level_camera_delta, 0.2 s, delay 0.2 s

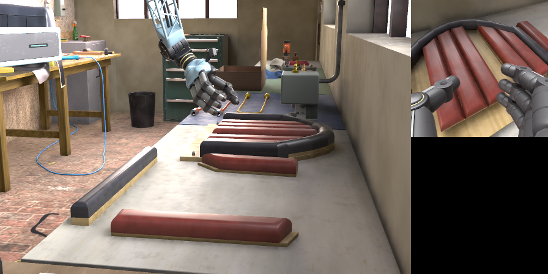R 61 263 1721, 62 62 -49, -62 0 -78, 69, tips 0 -47 176, 30 45 178, 0 45 178, -30 45 178. Camera 394, 0 22 98, 100 0 0

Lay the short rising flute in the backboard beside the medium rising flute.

R517501455502537502501t500500500i500501500m500501500r500500499
